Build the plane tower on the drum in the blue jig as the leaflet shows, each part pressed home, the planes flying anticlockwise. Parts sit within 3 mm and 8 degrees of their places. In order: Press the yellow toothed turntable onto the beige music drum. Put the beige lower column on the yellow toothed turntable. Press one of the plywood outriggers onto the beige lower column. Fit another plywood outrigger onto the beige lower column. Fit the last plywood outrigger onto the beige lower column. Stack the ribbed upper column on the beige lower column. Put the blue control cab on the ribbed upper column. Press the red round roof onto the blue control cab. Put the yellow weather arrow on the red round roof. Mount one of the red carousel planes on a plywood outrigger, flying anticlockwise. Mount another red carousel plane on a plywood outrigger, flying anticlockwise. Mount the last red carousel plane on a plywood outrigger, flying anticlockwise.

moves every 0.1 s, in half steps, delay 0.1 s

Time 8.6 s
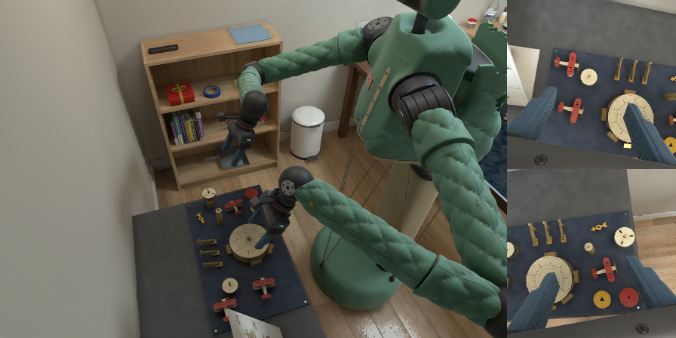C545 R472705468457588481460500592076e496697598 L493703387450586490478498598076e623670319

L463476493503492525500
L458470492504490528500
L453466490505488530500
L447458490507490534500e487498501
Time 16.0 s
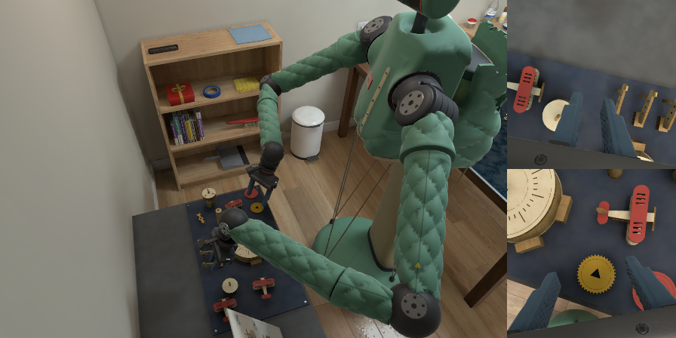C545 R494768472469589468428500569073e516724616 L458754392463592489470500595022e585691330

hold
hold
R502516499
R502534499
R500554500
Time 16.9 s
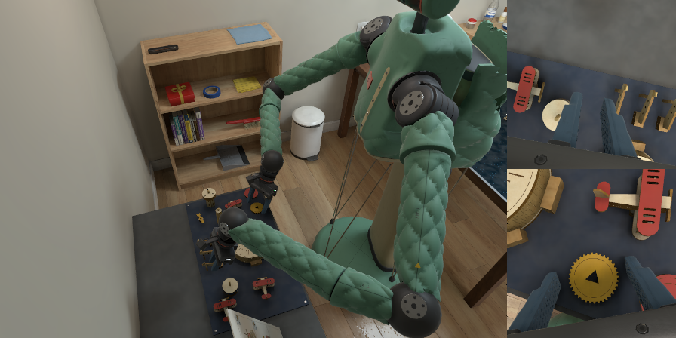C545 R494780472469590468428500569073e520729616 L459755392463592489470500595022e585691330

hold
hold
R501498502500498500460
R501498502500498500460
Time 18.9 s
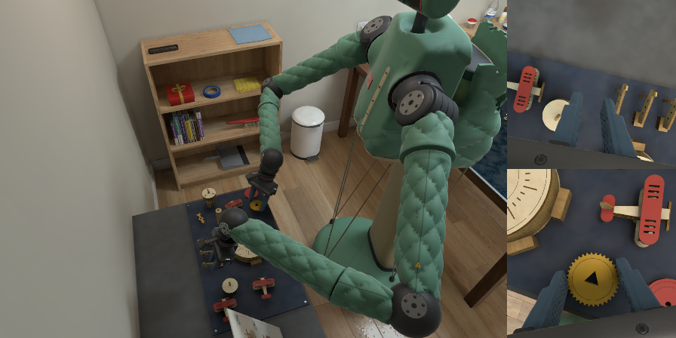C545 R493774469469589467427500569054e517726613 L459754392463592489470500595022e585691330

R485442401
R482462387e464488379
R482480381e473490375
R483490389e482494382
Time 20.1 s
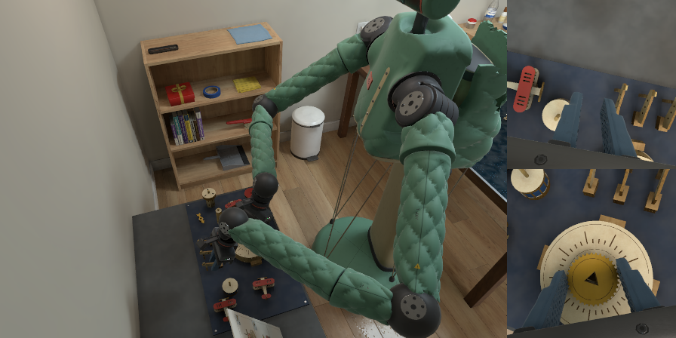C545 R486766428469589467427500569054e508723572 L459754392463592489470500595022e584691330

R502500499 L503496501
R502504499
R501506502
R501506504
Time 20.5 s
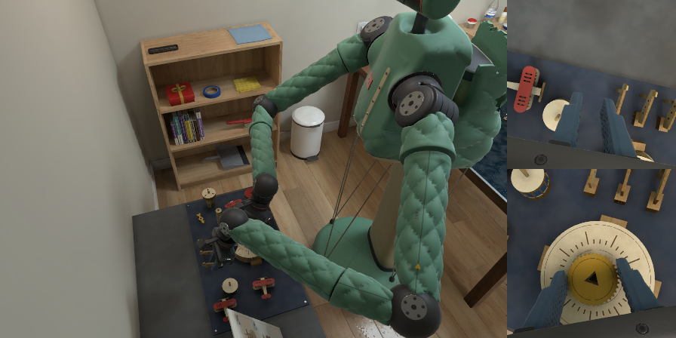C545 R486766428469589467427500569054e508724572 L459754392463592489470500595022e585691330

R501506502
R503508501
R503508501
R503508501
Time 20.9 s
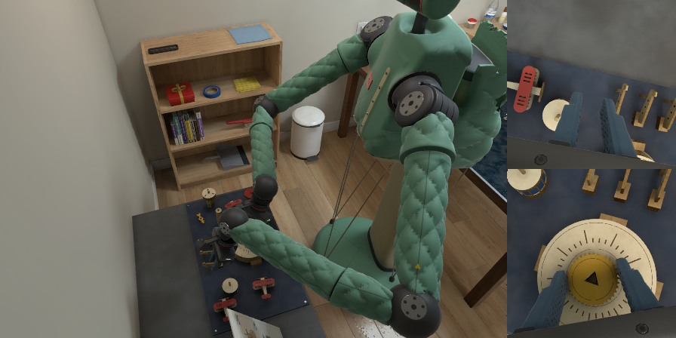C545 R486768428469589467427500569054e509724572 L459754392463592489470500595022e585691330

R503508501
R503508501
R503508503
R503506503
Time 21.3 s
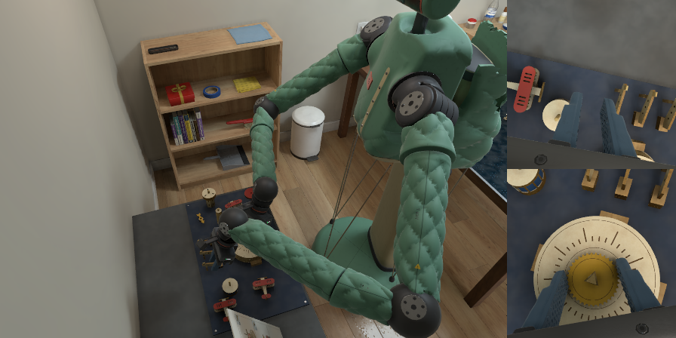C545 R486771428469589467427500569054e509725572 L459754392463592489470500595022e585691330

R501508502
R501508502
R501508502
R501510502
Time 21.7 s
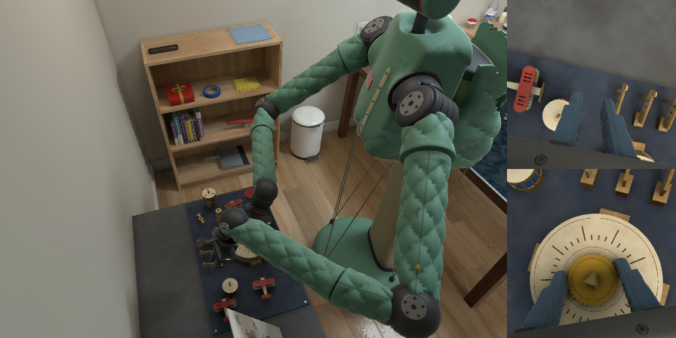C545 R486773428469589467427500568054e510726572 L459754392463592489470500595022e585691330

R501516502
R501520502
R501522502
R501524502
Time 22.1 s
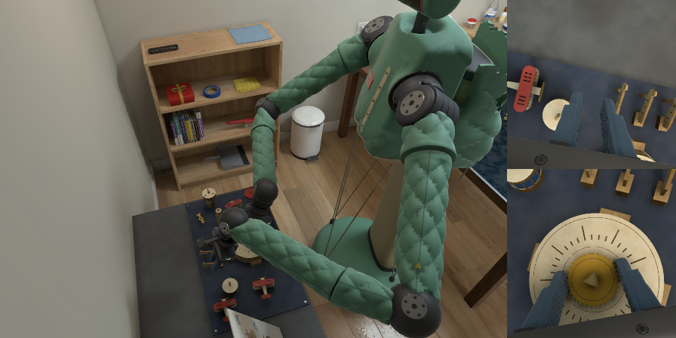C545 R486773428469589467427500568055e510727572 L459754392463592489470500595022e584691330

R501498502500500500500
hold
hold
hold
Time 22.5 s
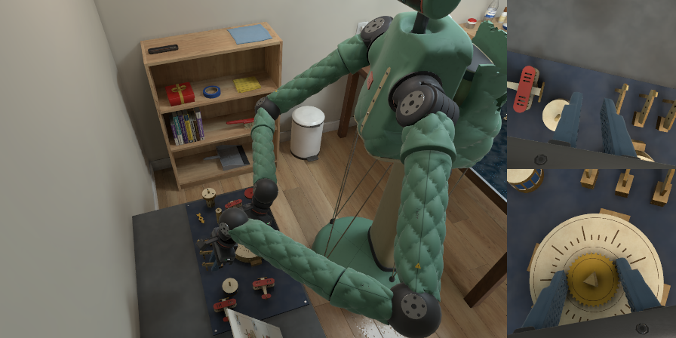C545 R486773428469589467427500568055e510727572 L458755392463592489470500595022e584692330

hold
hold
R503498501500500500510
R503498503502500499509
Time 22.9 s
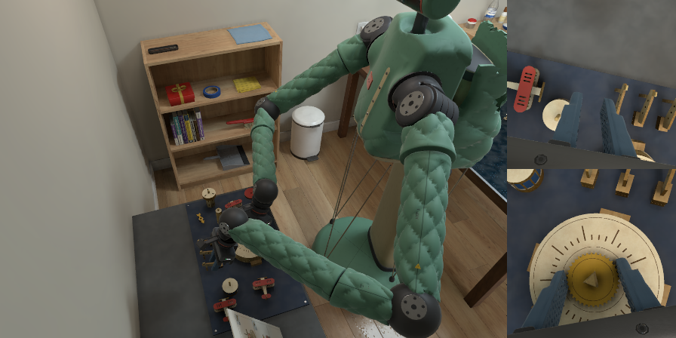C545 R486773428469589467427500568055e510727572 L459754392463592489470500595022e585691330

hold
hold
hold
R501494502
R501488502
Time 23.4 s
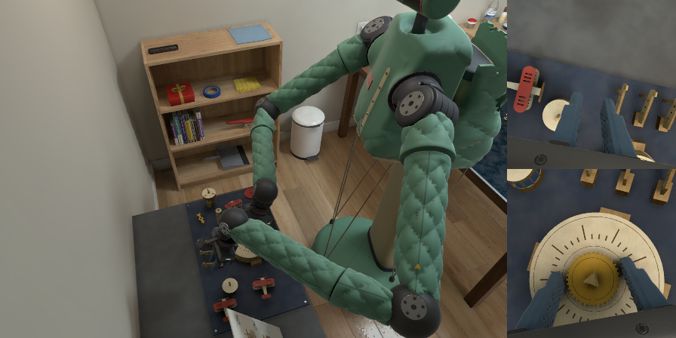C545 R486773428469589467427500568064e510726572 L459754392463592489470500595022e585691330

R500484500
R502484499
R502486499
R503486501
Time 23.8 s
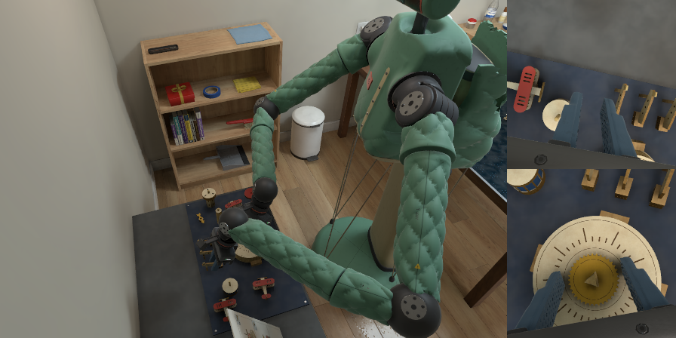C545 R486771428469589467427500568064e509726572 L459754392463592489470500595022e585691330

hold
R501494502
R501496502500500500462
hold
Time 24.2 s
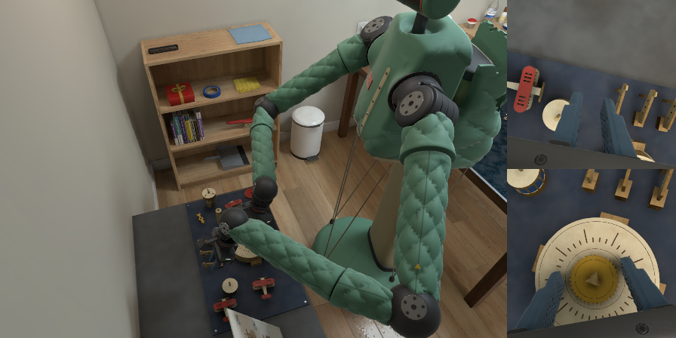C545 R486770428469589467427500568064e509725572 L459754392463592489470500595022e585691330

R503496501
hold
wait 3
R503500501
R503502501
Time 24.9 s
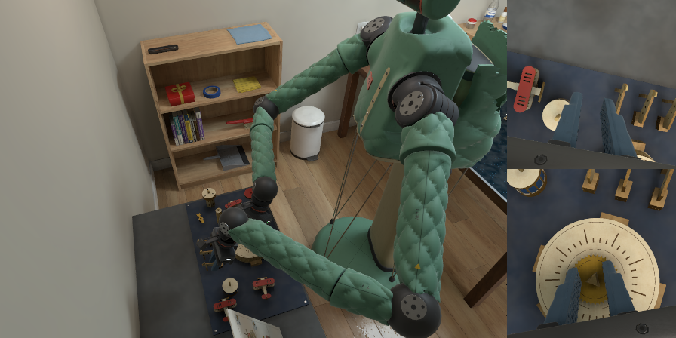C545 R486770428469589468427500568026e509725572 L459754392463592489470500595022e585691330

R503506503
R501506504
R501508502
R501508502
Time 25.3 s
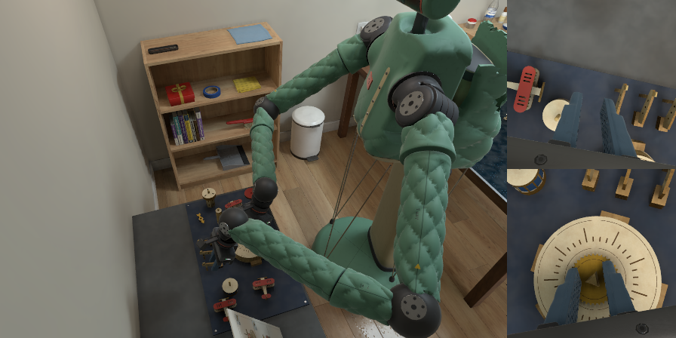C545 R486771428469589467427500568026e509726572 L459754392463592489470500595022e585691330

R501512502
R500516500500500500500
R500520500
R500524500
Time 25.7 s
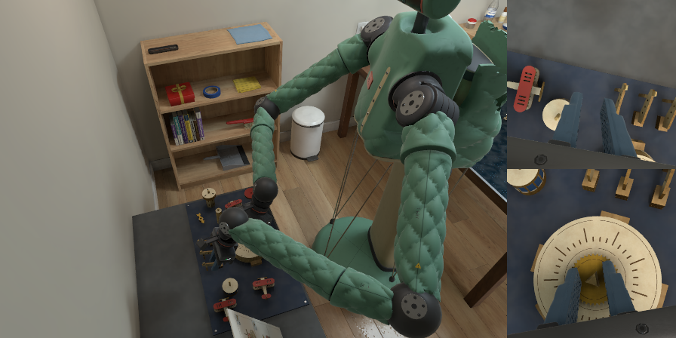C545 R486771428469589467427500568026e510726572 L459754392463592489470500595022e584691330

R500526500
R501498502500500500500
hold
hold
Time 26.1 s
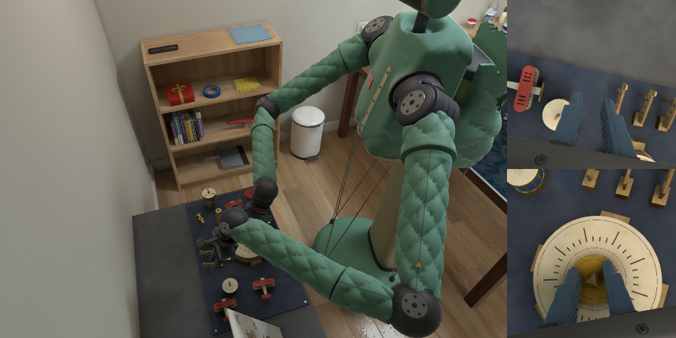C545 R486771428469589467427500568026e510726572 L459754392463592489470500595022e584692330

hold
hold
hold
R503490503
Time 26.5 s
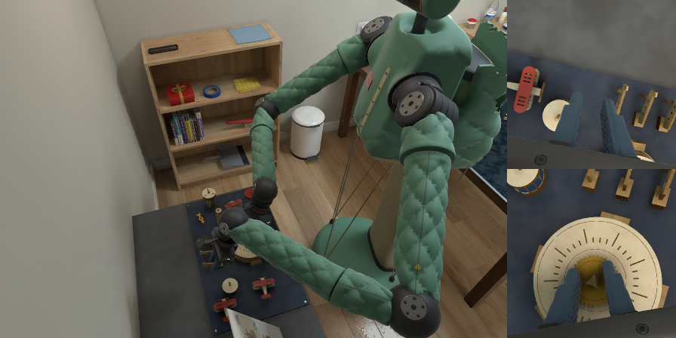C545 R486771427469589467427500568026e510726572 L459754392463592489470500595022e585691330

R501478504502500499503
R495458508500500500503
R488446520500500500509
R471444541500498500500
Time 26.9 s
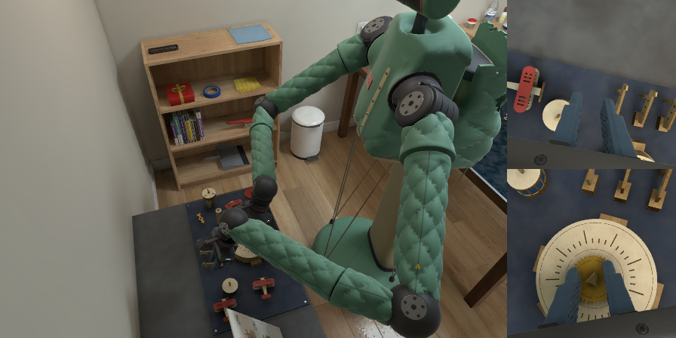C545 R486768428469589467427500568026e508724572 L459754392463592489470500595022e585691330

R454454563500498500518
R434466585498496501500
R424478598498496501514
R419484606498496501500
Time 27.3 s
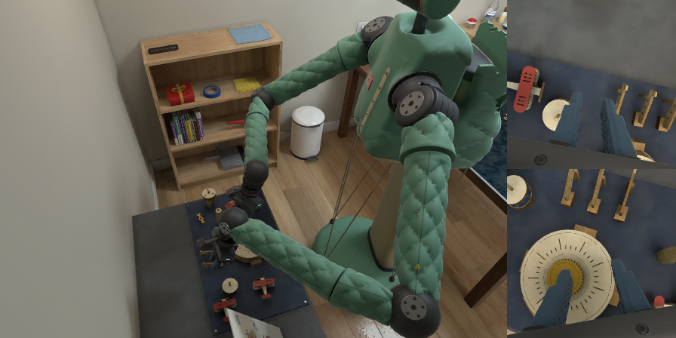C545 R474758442469589466426500567053e505717589 L459754392463592489470500595022e584691330

R420484604498496501510
R417484607499496503500
R421484601499496503507
R427484595498496501500
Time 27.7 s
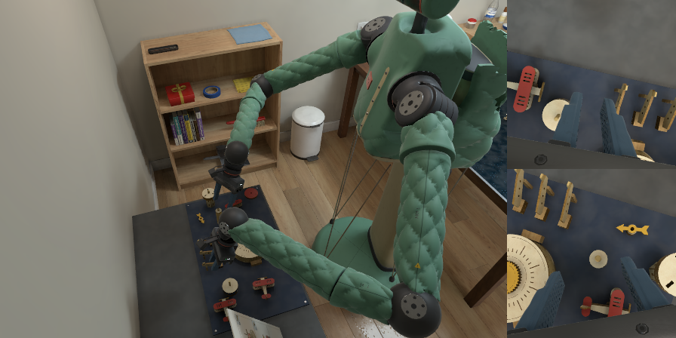C545 R460756461470588464424500565064e505713603 L459754392463592489470500595022e585691330

R440488579498496501503e502474551
R457490560
R474492538
R489496517
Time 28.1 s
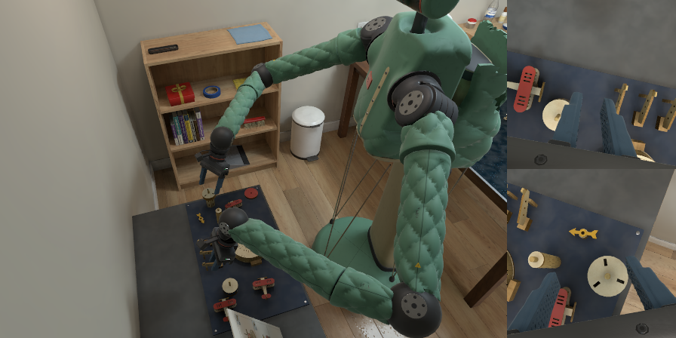C545 R446754477470588463422500563074e507708617 L459754392463592489470500595022e585691330

hold
hold
hold
hold
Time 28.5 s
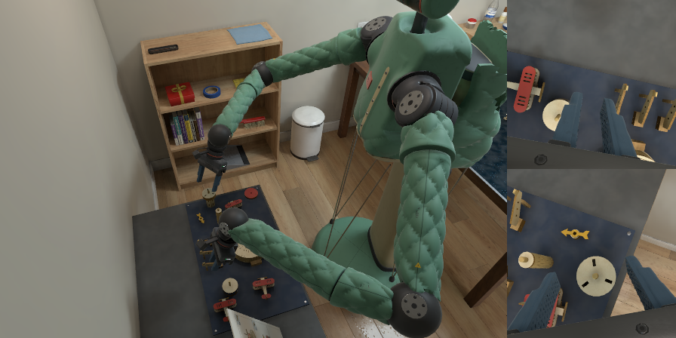C545 R445753479470588463422500563074e507708618 L459754392463592489470500595022e585691330

hold
R501508504
R501522504
R503540501
R503552501
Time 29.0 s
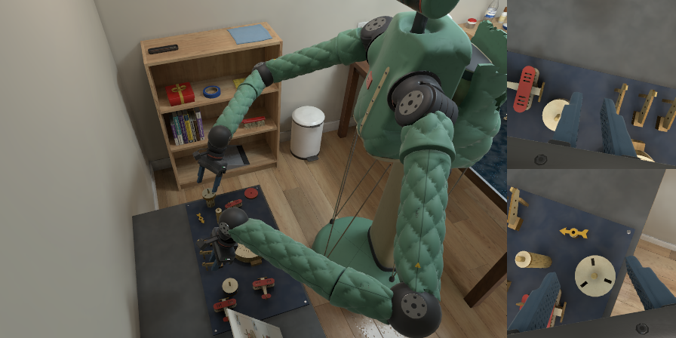C545 R445756479470588463422500563074e507709618 L459754392463592489470500595022e585691330

R503552501
R501544504
R503530503
R501514504
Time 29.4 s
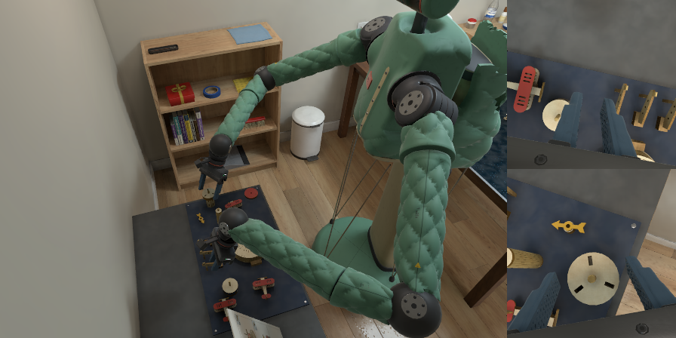C545 R445766479470588463422500563074e510713617 L459754392463592489470500595022e585691330

hold
hold
R503496501500500500460
R503496501500500500460
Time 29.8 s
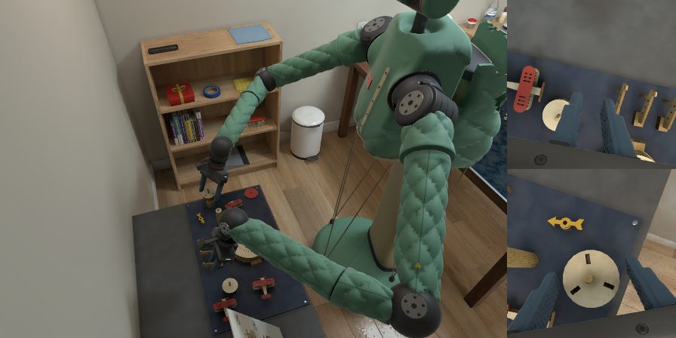C545 R445769479470588463422500563074e510714617 L459754392463592489470500595022e585691330

R503498501500500500460
R501498502500500500460
R501498502500500500490
R501498502500500500490
R503498501500500500490
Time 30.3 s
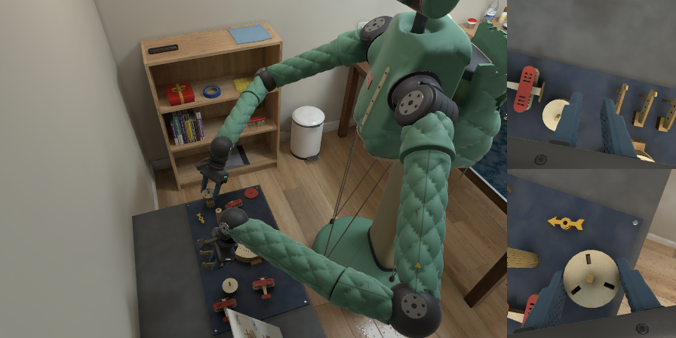C545 R445769479470588463422500563055e510714617 L459754392463592489470500595022e585691330

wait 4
R504488500
R506472498
R510444492
R517422483
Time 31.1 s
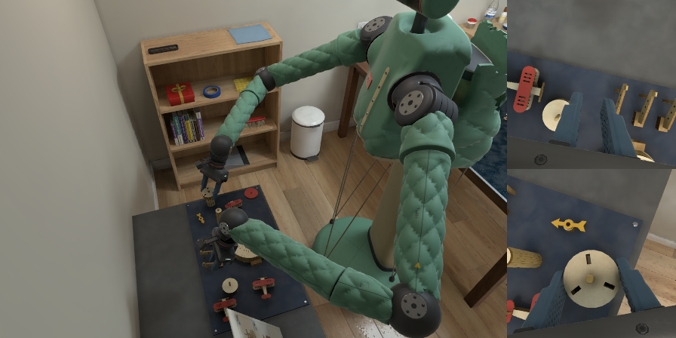C545 R445765479470588463422500563055e510714617 L459754392463592489470500595022e585691330

R526398473
R533388464e467458470
R542400454e467462459
R552428441
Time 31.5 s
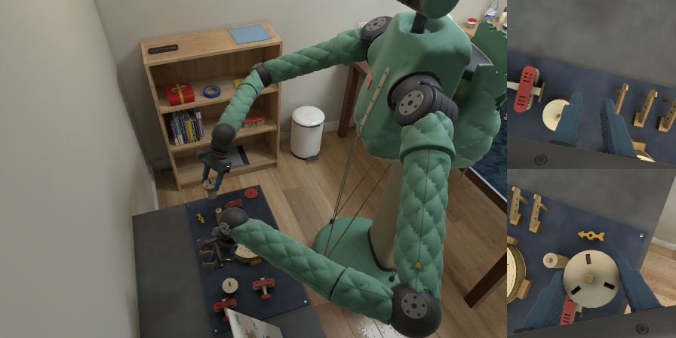C545 R450745472470588463422500563055e505707614 L459754392463592489470500595022e585691330

R564468426
R574498414
R582518406
R585526403
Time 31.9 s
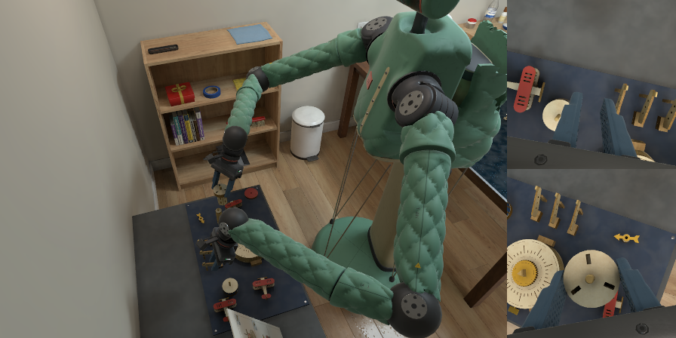C545 R463741456470588463422500563055e501706603 L459754392463592489470500595022e585691330

R587532402
R584532406
R572532419
R558530435
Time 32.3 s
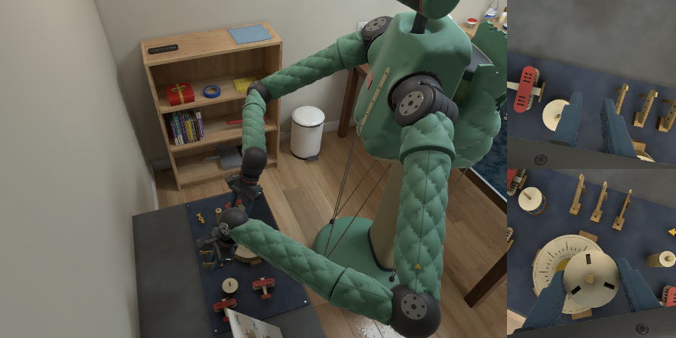C545 R482748435470588463422500563055e502714580 L459754392463592489470500595022e585691330

R538522460
R523514481
R509506495
hold
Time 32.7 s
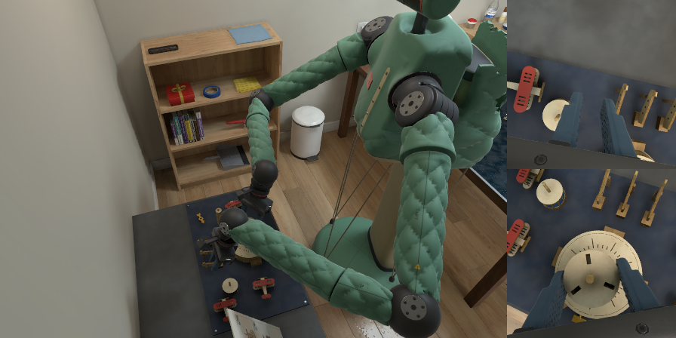C545 R487752428470588463422500563055e504717575 L459754392463592489470500595022e584691330

hold
hold
R501498502
R500500500
R501504502
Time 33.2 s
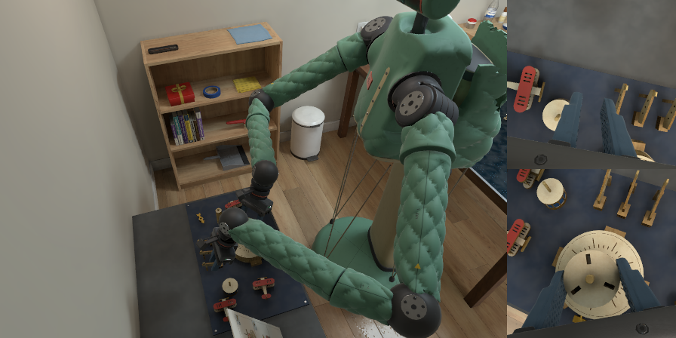C545 R487753428470588463422500563055e504717574 L459754392463592489470500595022e585691330

R501506502
R501508502
R501508502
R503508503
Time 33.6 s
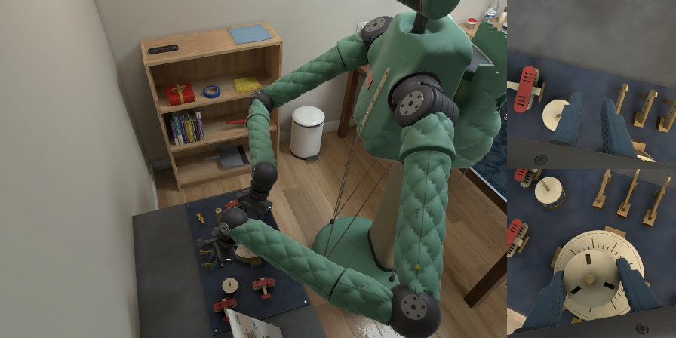C545 R486754428470588463422500563055e504718574 L459754392463592489470500595022e585691330

R503508503
R503508501
R503508501
R503508501
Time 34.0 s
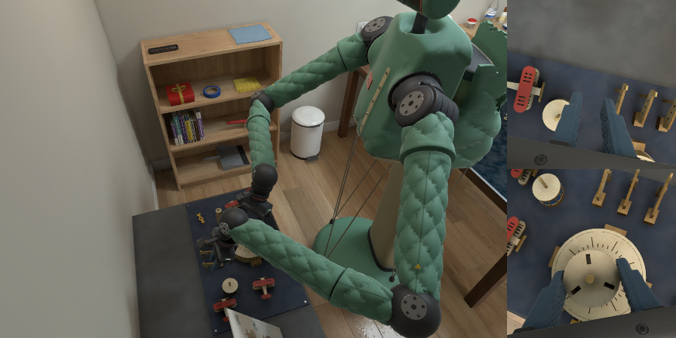C545 R486757428470588463422500563055e505719574 L459754392463592489470500595022e585691330

R501508502
R501514502
R501518502
R501522502
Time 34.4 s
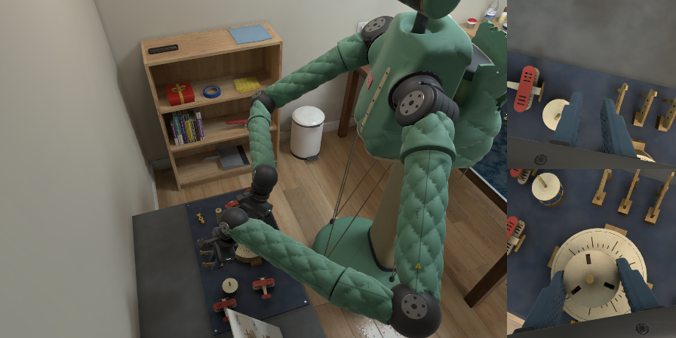C545 R487757428470588463422500563055e505719574 L459754392463592489470500595022e585691330

R500526500
R501498502500500500500
hold
hold
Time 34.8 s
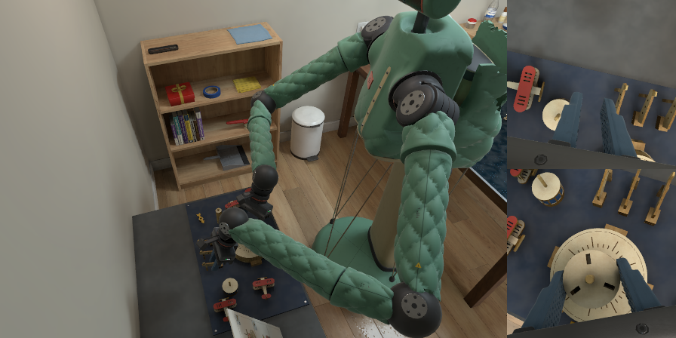C545 R487758428470588462422500563055e505720575 L459755392463592489470500595022e584692330

hold
hold
hold
R503496501500500500519
